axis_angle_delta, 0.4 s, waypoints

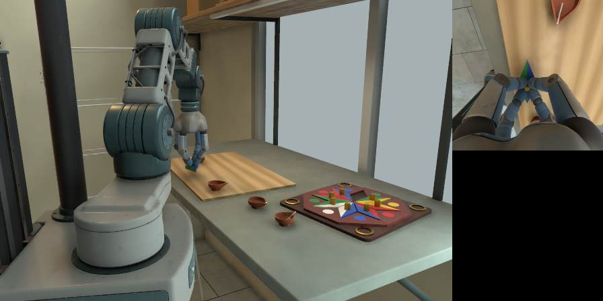R 185 581 62, 0 0 -100, 84 -54 0, 9, tips 0 -15 157, 14 0 157, 0 14 158, -15 0 157. Base. Camera 175 -571 368, 10 97 -23, 99 -11 -2

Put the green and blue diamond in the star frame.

position: 8.4 -5.2 1.4; rotation: 0.00 0.00 1.00 24.6; gripper: 0.0; thumb: 0.0 0.5 -0.2; index: -0.7 0.0 -0.4; middle: 0.0 -0.9 -0.4; ring: 0.7 0.0 -0.3
base: 0.0 0.0 0.0
